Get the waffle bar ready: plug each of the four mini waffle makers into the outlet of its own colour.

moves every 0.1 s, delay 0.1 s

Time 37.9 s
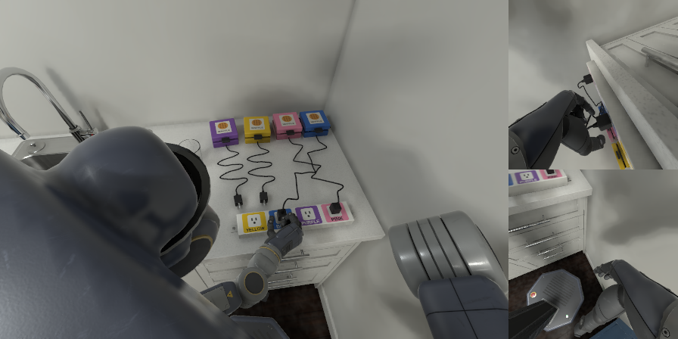C551 R566653224447584491560545567096t515488623i521606624m504606625r487607622l472604602e557569272 L520651326490537592401504488027t515482624i515424625m506457574r490459565l478461559e434610240 E548551

L497484500488499495500e504494489
L496487502489499496500e484503517
L496490502489500496500e476506529
L494490505487500496500
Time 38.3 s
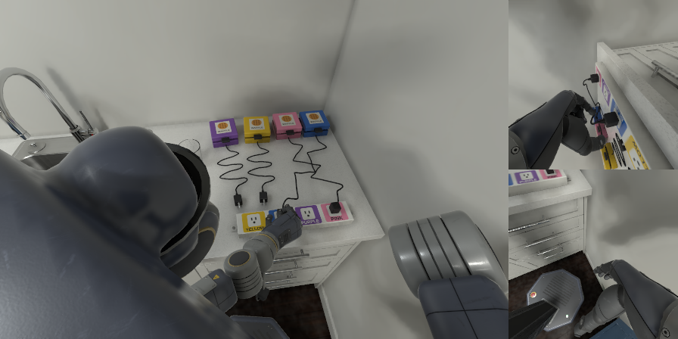C551 R566654224447584491560545567096t515488623i521606624m504606625r487607622l472604602e556569273 L519645326492556582402508485027t515483624i515424625m506457574r490460566l479461559e435606236 E548551

L491488508484500495500e474506547
L492486510481500495500e475506553
L492487512481501495500e482504549
L492489514481501495500e489502541
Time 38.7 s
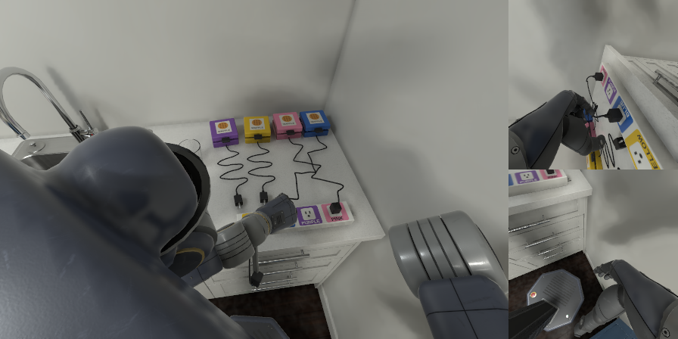C551 R567653224447584491560545567096t515488623i521606624m504606625r487607622l472604602e557569272 L516641329497574567402511483027t515483624i515424625m506457574r490460566l479461559e424609255 E548551

L491491516481501496500
L492492518482502496500
L491495520481502497500e505508532
L491497523479503497500
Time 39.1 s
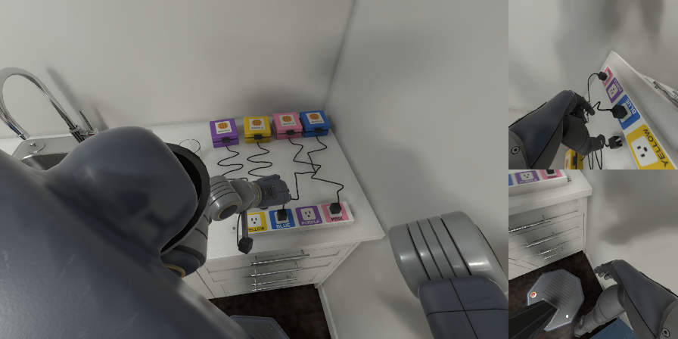C551 R567654224447584491560545567096t515488623i521606624m504606625r487607622l472604602e557569272 L513638335503590543402512483027t515483624i515424625m506457574r490460566l479461559e420610272 E548551

L492499524479503497500
L493502524479503498500
L494506523478504498500
L495509521478504499500e508495542
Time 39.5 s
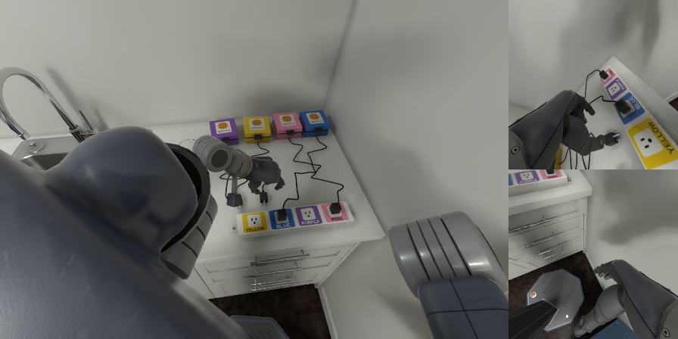C551 R566654224447584491560545567096t515488623i521606624m504606625r487607622l472604602e557569272 L510638344508599512402509484027t515483624i515424625m506457574r490460566l479461559e423612289 E548551

L497512519478504500500e511494539
L498515516478504501500e512492538
L499517513479504502500
L500518510479504502500
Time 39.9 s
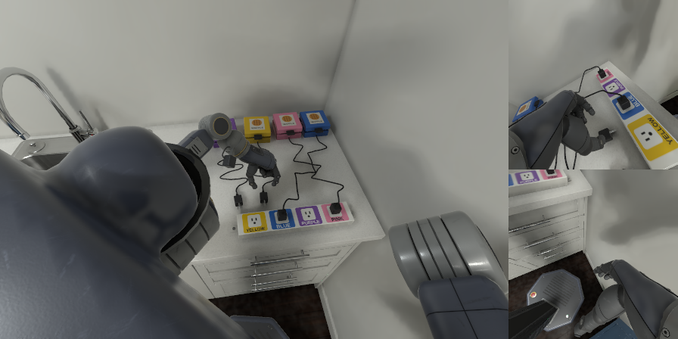C551 R566653224447584491560545567096t515488623i521606624m504606625r487607622l472604602e557569272 L508644352507597477401505488027t515483624i515424625m506457574r490460566l479461559e428609307 E548551

L500518507483503502500
L500518504492501501500
L499514501
L499507498
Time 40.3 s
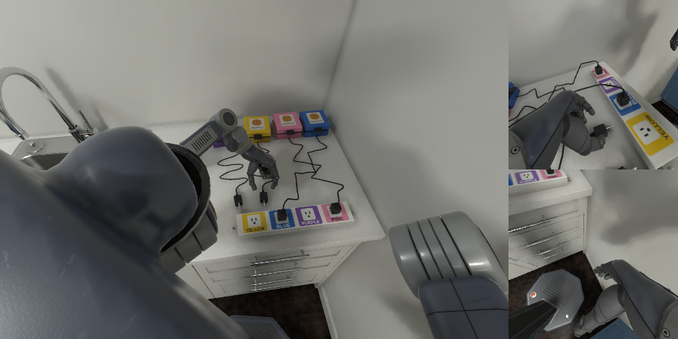C551 R566653223447584491560545567096t515488623i521606624m504606625r487607622l472604602e557569271 L508652354504589454400500493027t515483624i515424625m506457574r490460566l479461559e434606317 E548551

hold
L500499499
hold
L500502499
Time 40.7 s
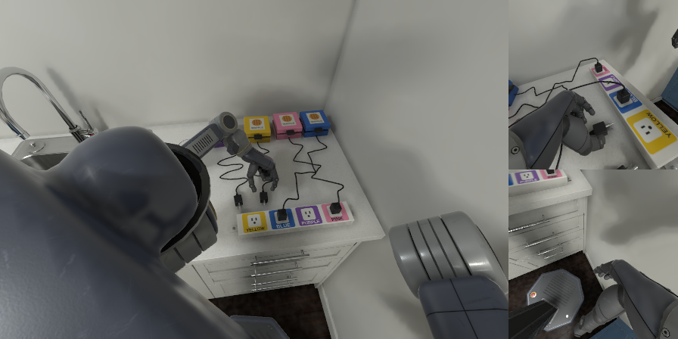C551 R566653223447584491560545567096t515488623i521606624m504606625r487607622l472604602e557569272 L508653355504589455400500492027t515483624i515424625m506457574r490460566l479461559e434607317 E548551

L501509499
L501515498500501500500t500498500i500501500
L501519498t500491499i500508499m500500499r500500499l500500499
L500518499t500495500i500504500m500500501r500500501l500500501
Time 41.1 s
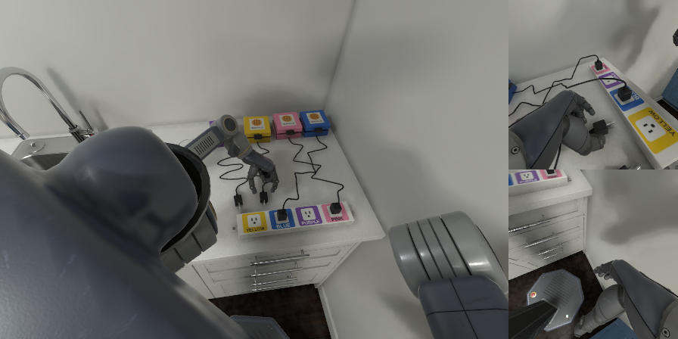C551 R566653223447584491560545567096t515488623i521606624m504606625r487607622l472604602e557569272 L508657355504589455400500493027t515483624i515424625m506457574r490460566l479461559e435608317 E548551

L500512499t500499500i500501500r500500501
L500506498t500493499i501506499m500500499r500500499l500499499
L500502498t500499500i500502500m500499500r500499500l500499500
Lt501491499i501509499m500500498r500499498l500500498
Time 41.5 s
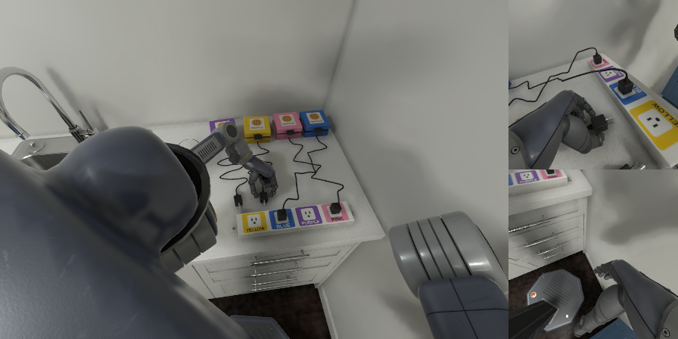C551 R566653223447584491560545567096t515488623i521606624m504606625r487607622l472604602e557569271 L508663355503589454400500493020t515477624i515428625m506457574r490460566l478461560e437609317 E548551

Lt500501501i500498501m500500501r500500501l501500501
Lt500494499i500505499m500500499r500500499l501500499
Lt501488497i501512497m500500497r500500497l501499498
Lt501480494i502519494r500500497
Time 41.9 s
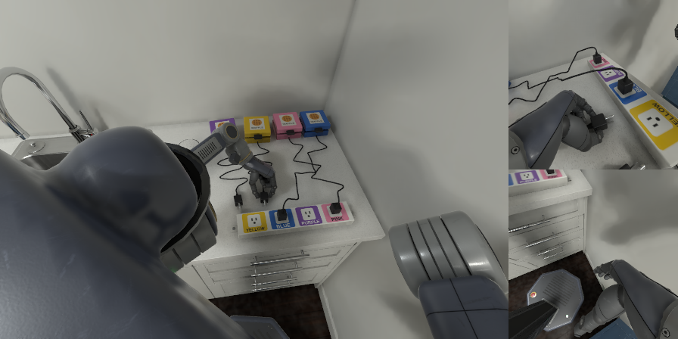C551 R566653223447584491560545567096t515488623i521606624m504606625r487607622l472604602e557569272 L508664355503589455400500493013t516473624i516432625m506457573r490460566l479461559e437609317 E548551

Lm500500497r500500497l500500497
Li502517495m500500497r500500497l500500498
Lm500500497l500500498
Lm500500497r500500497l500499498
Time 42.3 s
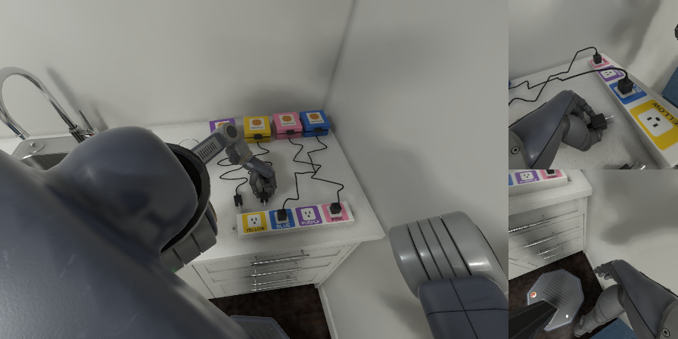C551 R566653223447584491560545567096t515488623i521606624m504606625r487607622l472604602e557569271 L508664355503589455400500493010t515470623i515435624m507456569r490460562l479460556e437609317 E548551

Lt502482494m500500497l500499498
L500498499m500500497r500499497l500499498
L500492498502500501500
L500484497506500501500i503518494m500499498r500499498l500499498
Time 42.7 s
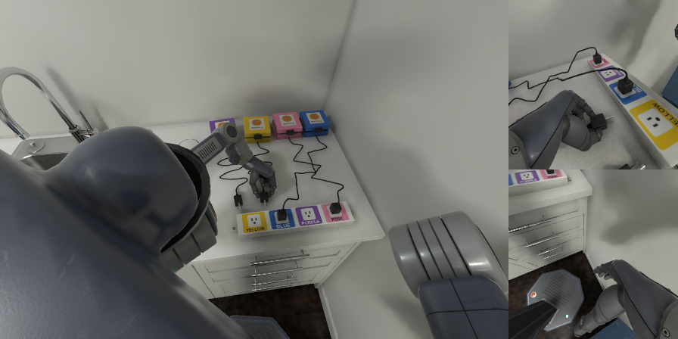C551 R566653223447584491560545567096t515488623i521606624m504606625r487607622l472604602e557569272 L508663355503589455400500493009t515470623i515435625m507456565r490459559l478459553e437609317 E548551

L499479494512500501500
L499478490518501502500
L499479487521500502500m500499499r500499499
L498480485522500502500
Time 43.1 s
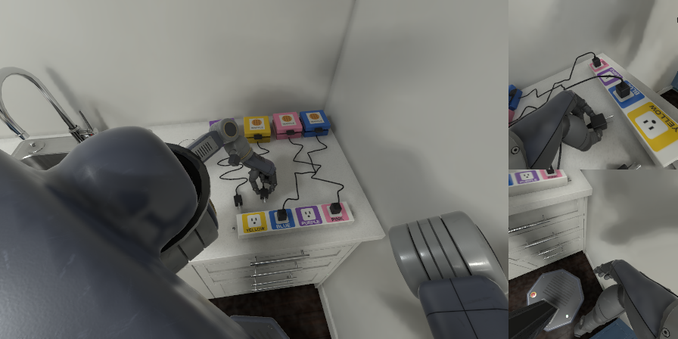C551 R566653223447584491560545567096t515488623i521606624m504606625r487607622l472604602e557569271 L508656353501596471400499494010t515470623i515435625m507455564r490458557l478458551e431609311 E548551

L497482483522500501500
L497485481521500501500
L497487479521500502500
L496488478521500502500
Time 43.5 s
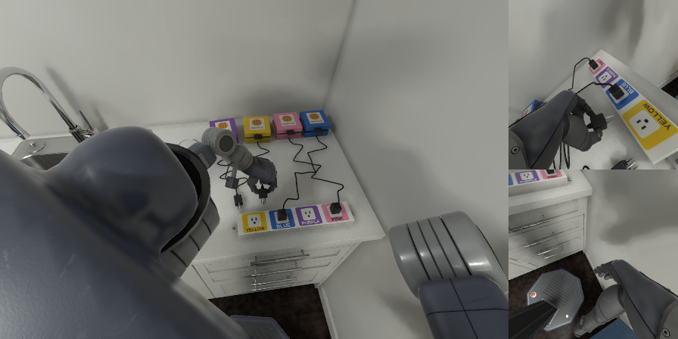C551 R566653224447584491560545567096t515488623i521606624m504606625r487607622l472604602e557569272 L507649348499600504400499493010t515470623i515435625m507455563r490458556l478458551e425610297 E548551

L495490477522500502500
L494492476522500502500
L494493477521500502500
L494495478521499502500
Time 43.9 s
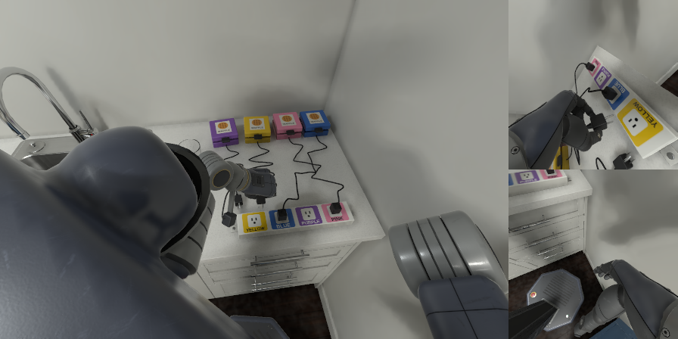C551 R566653224447584491560545567096t515488623i521606624m504606625r487607622l472604602e557569272 L505644340496593537400499492010t515470623i515435625m507455563r490458556l478458551e420610277 E548551

L494497479521499502500
L494498480521499501500
L495500482522499501500
L497503485522500502500
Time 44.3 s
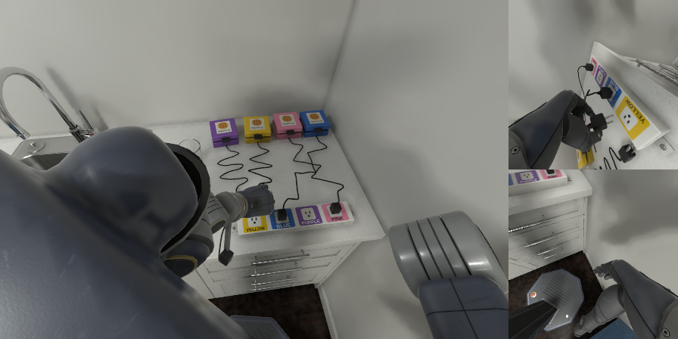C551 R567653224447584491560545567096t515488623i521606624m504606625r487607622l472604602e557569272 L502642333493576564401499490010t515470623i515435625m507455563r490458556l478458551e418601253 E548551

L498506488521500502500
L498508491519499501500
L499510494513500501500
L500511497507500501500
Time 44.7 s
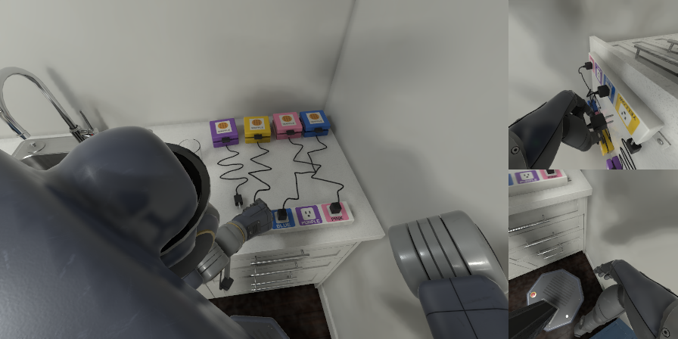C551 R567653224447584491560544567096t515488623i521606624m504606625r487607622l472604602e557569272 L501643329490552585401501488010t515470623i515435625m507455563r490458556l478458551e433594226 E548551

L499508499503500500500
hold
hold
hold
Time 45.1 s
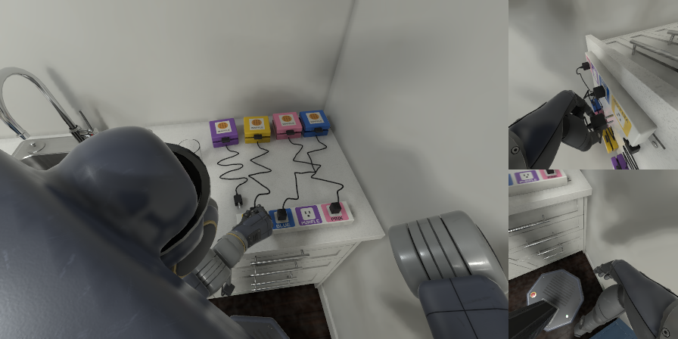C551 R566653224447584491560545567096t515488623i521606624m504606625r487607622l472604602e557569272 L501646328490546588401501488010t515470623i515435625m507455563r490458556l478458551e439594221 E548551

hold
Lt500483495r499499499
hold
L498499500
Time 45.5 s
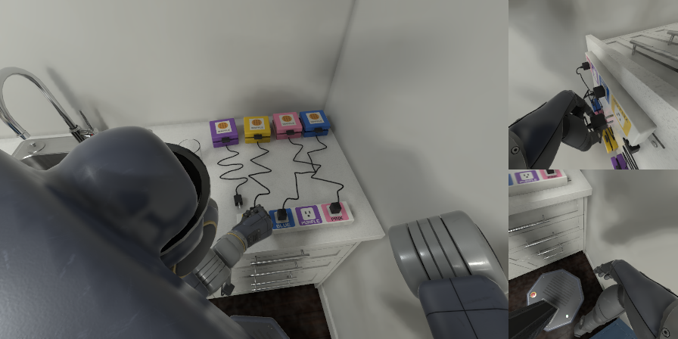C551 R566653224447584491560545567096t515488623i521606624m504606625r487607622l472604602e557569272 L501646328490546588401501488010t515470623i515435625m507455563r490457556l478458551e439594222 E548551

hold
L499500499
L500500499501500500500
hold
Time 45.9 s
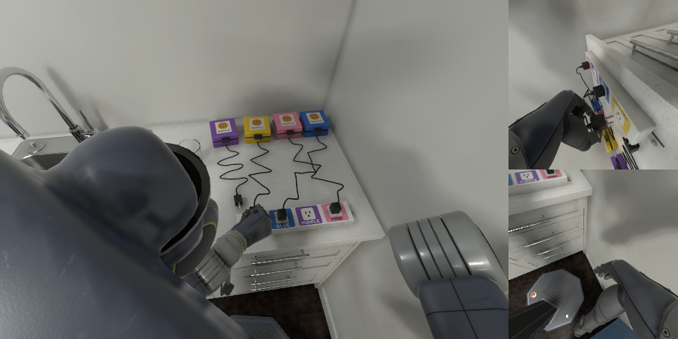C551 R567653224447584491560545567096t515488623i521606624m504606625r487607622l472604602e557569272 L500646328490546588401501488010t514470624i515435625m507455563r490457556l478458551e438594222 E548551

L500501498501500499500
L499505497503499498500t502482494
L499507497503499498500
L500507498
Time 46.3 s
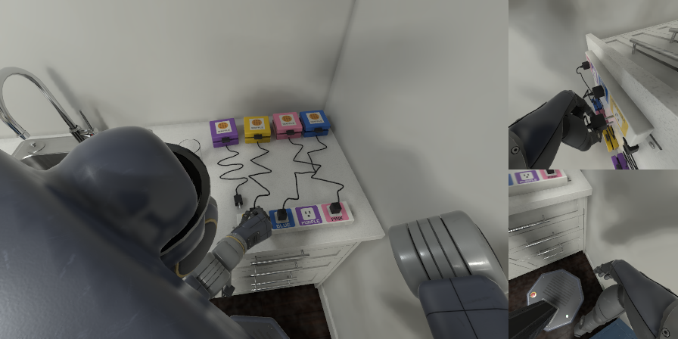C551 R567653224447584491560545567096t515488623i521606624m504606625r487607622l472604602e557569272 L500648328490544589401503487010t514470624i515435625m507455563r490457556l478458551e441594220 E548551

L500506499
L499507500
L499506500
L500506499
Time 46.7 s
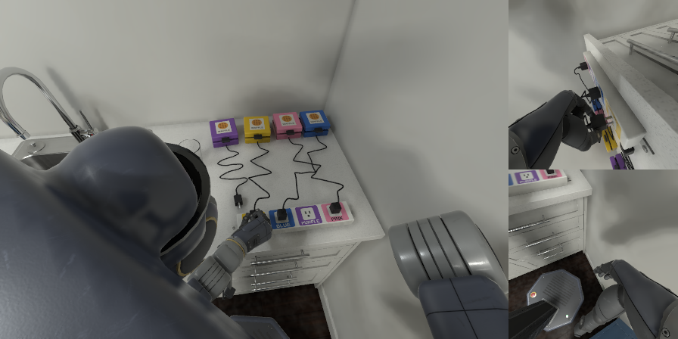C551 R566653224447584491560545567096t515488623i521606624m504606625r487607622l472604602e557569272 L500651328490543590401503488010t514470623i515435625m507455563r490457556l478458551e443595219 E548551

L500506499
Lt504483495
hold
L498502499
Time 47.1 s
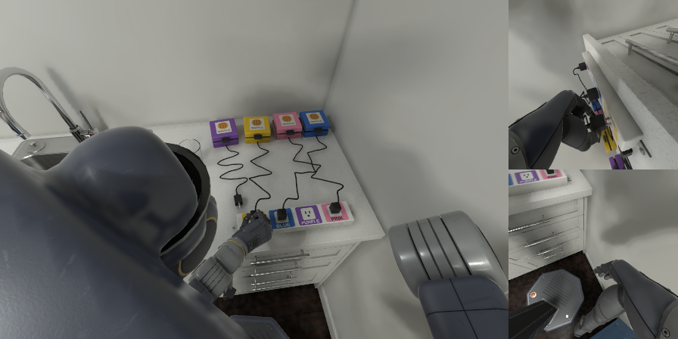C551 R566653224447584491560544567096t515488623i521606624m504606625r487607622l472604602e557569272 L501652328490543590401504488010t512470623i515435625m507455563r490457556l478458551e444596220 E548551

L498502499500500500500
hold
L499502499
Lt506474490i505526489
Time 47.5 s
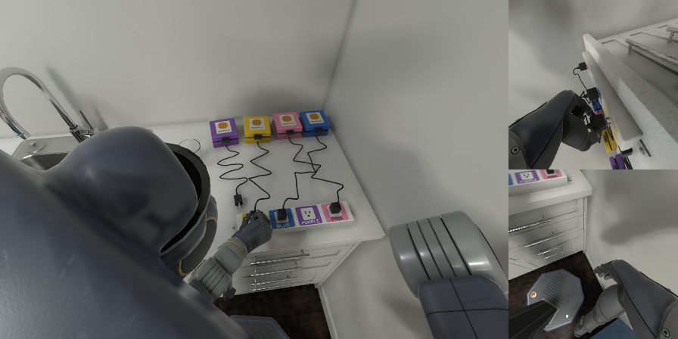C551 R566653224447584491560545567096t515488623i521606624m504606625r487607622l472604602e557569272 L501652328490543590401504488010t513470623i515435625m507455563r490457556l478458551e444596220 E548551

Lt507468486i506532485
L498503499t507466485i505534484
L495507500499500498500
L494509500500500496500
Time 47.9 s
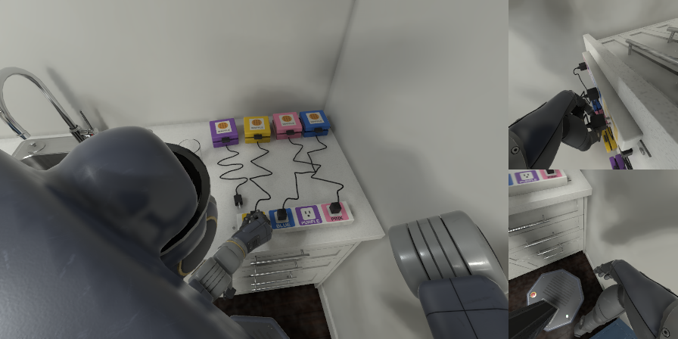C551 R566653224447584491560545567096t515488623i521606624m504606625r487607622l472604602e557569272 L500652328491543590401505488009t513469623i516435625m507455563r490457556l478458551e444596220 E548551

L495509500500500496500
L495510499500499497500
L494512499499499497500
L494513499499500497500t510468486
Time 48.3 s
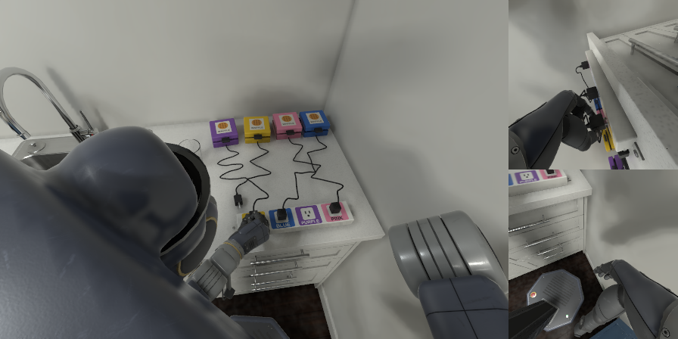C551 R566653224447584491560544567096t515488623i521606624m504606625r487607622l472604602e557569273 L500654329493541591401512488009t512468623i515434625m507455563r490457556l478458551e444597221 E548551

L493515500499500497500
L492516500498499498500t508468486
L492515500498499498500
L492516500498499498500
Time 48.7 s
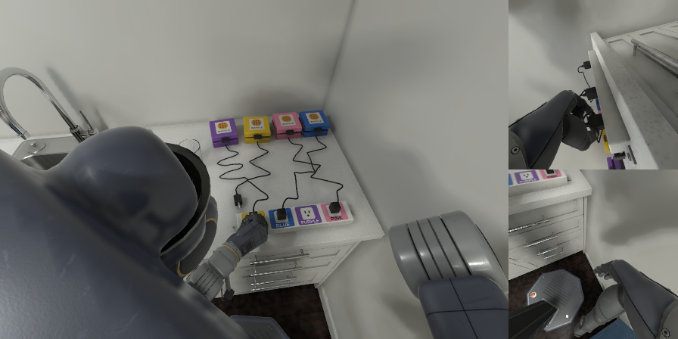C551 R566654224447584491560544567096t515488623i521606624m504606625r487607622l472604602e556569273 L499656329497541591402518488007t509466622i515432625m507455563r490457556l478458551e443598222 E548551

hold
L494510501497499504500
L497503501496499511500
L500498501496499513500
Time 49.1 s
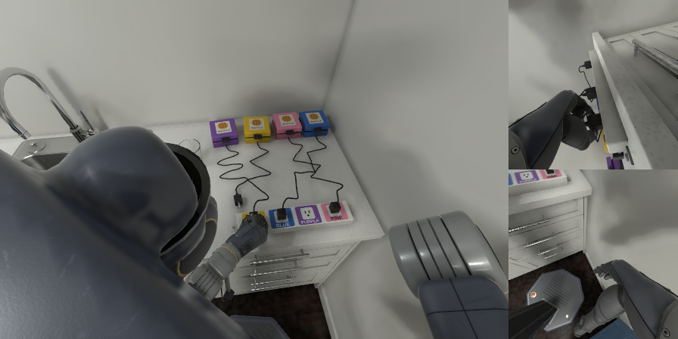C551 R566654224447584491560544567096t515488623i521606624m504606625r487607622l472604602e556569273 L499656329496541591402517488007t509465622i515431625m507455563r490457556l478458551e444598222 E548551

L500497500497500511500
L500497500499500507500
Lt504469485i506536484
hold
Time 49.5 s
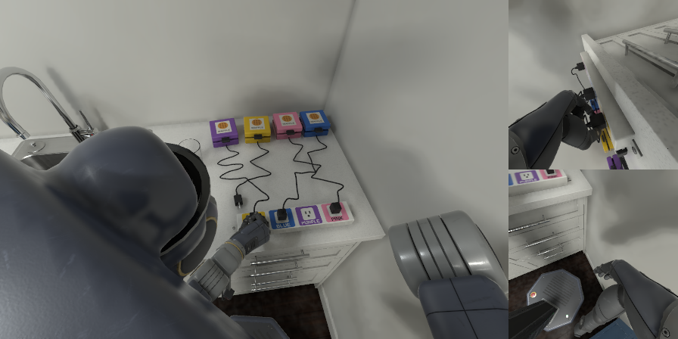C551 R566653224447584491560545567096t515488623i521606624m504606625r487607622l472604602e557569272 L500654328491543590401504488008t514467623i516433625m507455563r490457556l478458551e444596220 E548551

hold
Lt501481493i503521493
Lt500498500i500502500
Lt500501500i500499500
Lt500502500i500497500
L499499500t500503500i500497500
Lt500509500i500495500m500501502r500501502l500501501
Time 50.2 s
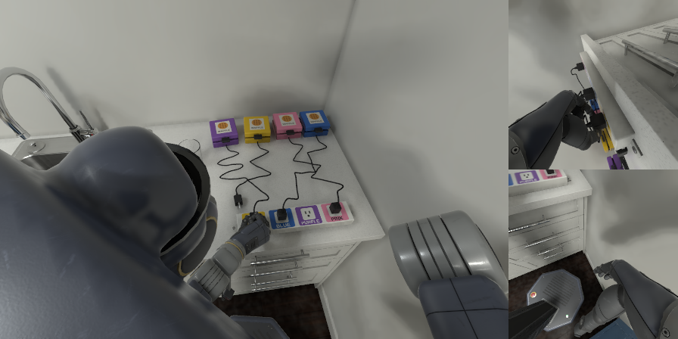C551 R566653224447584491560545567096t515488623i521606624m504606625r487607622l472604602e556569272 L499654328490543590401504488012t514469624i515430626m507455563r490457556l478458551e444596220 E548551

Lt501509500i500495500m500502506r500502504l501502503
Li500498500m500502507l501502506
Lt501503501i500502500m500501507r500501506l500501504
Lm500500506l500500502
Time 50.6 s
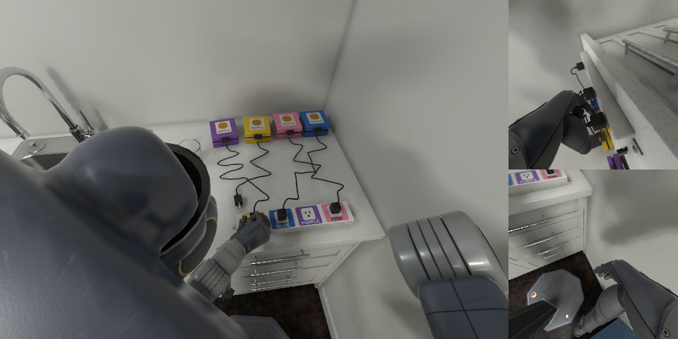C551 R566653224447584491560545567096t515488623i521606624m504606625r487607622l472604602e557569272 L499654328490543590401504487022t514478624i515425626m507457568r490459559l478460554e445596220 E548551

L500496496499500500500t500504501i500498500r500500504l500500502
L501490491496500500500
L502485490492500500500r500500502
L502482496485501499500r500500502l501500501
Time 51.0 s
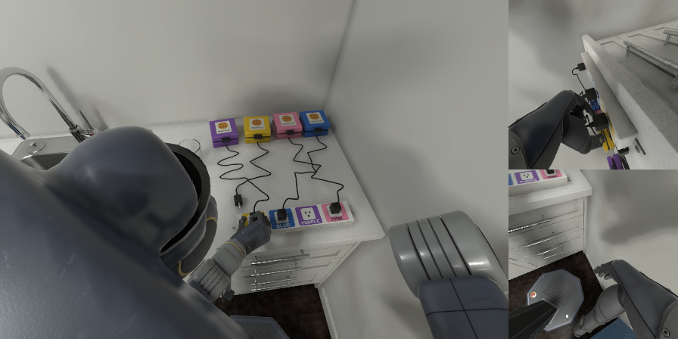C551 R566653224447584491560545567096t515488623i521606624m504606625r487607622l472604602e557569272 L500652326490545589401503487025t515481625i515425626m507457574r490459564l478460557e443594219 E548551

L501481503479501499500l501500501
L500481508478501499500r500501501
L500482511478500499500l500500501e456512570
L500483514478500499500l500501501e471514569
